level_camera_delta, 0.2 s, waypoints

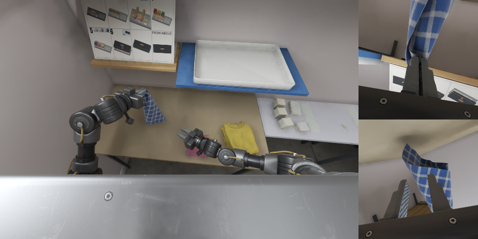R 8 721 331, -73 36 58, -64 -8 -76, 30. L -169 486 428, 33 47 82, -94 5 35, 2. Base. Head 0 60. Camera 1620, 0 87 50, 100 0 0

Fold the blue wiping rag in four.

R500499499 L505501499492484468503 B500500500 E500499
